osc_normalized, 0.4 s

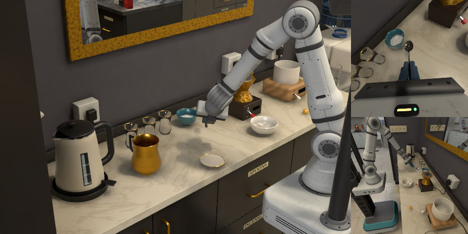R 528 91 90, 60 -33 -73, -64 -74 -18, 6. Camera -610 1261 912, 67 -60 -45, -66 -75 0

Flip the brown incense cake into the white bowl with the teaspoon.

[0.025, -0.287, 0.365, 0.239, -0.104, 0.368, 1.00]
